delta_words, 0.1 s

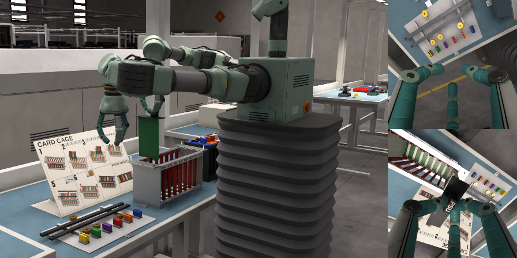R -148 250 1572, 0 100 -1, -57 0 -82, 7, tips 0 -15 145, 6 8 142, -4 8 142. L -256 312 1345, 0 100 0, 56 0 83, 34, tips 0 25 147, 21 -12 147, -22 -12 147. Base. Camera 627, 0 20 98, 100 -2 0

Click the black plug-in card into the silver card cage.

R right 1 up 1 away 3 tipaway 0 open 38t500539469i465476457m534475457 L away 1 open 1t500500500i500500500m500500500 B500500500
